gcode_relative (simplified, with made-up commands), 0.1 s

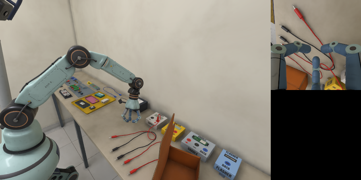R 447 -220 85, -32 -15 -94, 94 -14 -30, 25, tips 0 -20 133, 18 10 133, -17 11 132. Base. Camera 17 -736 629, 61 67 -43, 74 -67 1

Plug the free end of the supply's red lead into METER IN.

G91 G1 X-8.7 Y1.2 Z-2.3 A1.8 B0.5 C-3.4 S24.7
